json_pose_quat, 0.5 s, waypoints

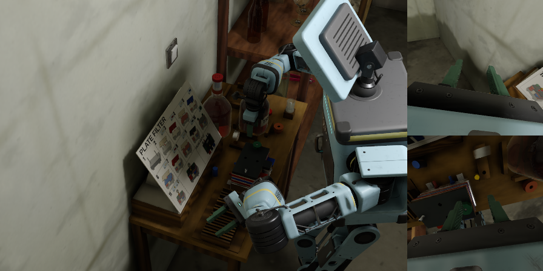R 313 -263 170, -3 -2 -100, -37 -93 3, 50. L 450 220 190, 80 47 -38, 50 -86 0, 50. Base. Camera 448 1156 1544, 3 -71 -71, -100 -4 0
{"right": {"position": [0.313, -0.263, 0.170], "rotation": [0.014, 0.982, -0.189, -0.012], "gripper": 0.050}, "left": {"position": [0.450, 0.220, 0.190], "rotation": [0.146, -0.801, -0.216, -0.539], "gripper": 0.050}, "base": [0.000, 0.000, 0.000]}

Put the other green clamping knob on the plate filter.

{"right": {"position": [0.366, -0.412, 0.231], "rotation": [0.041, 0.997, -0.005, -0.061]}}
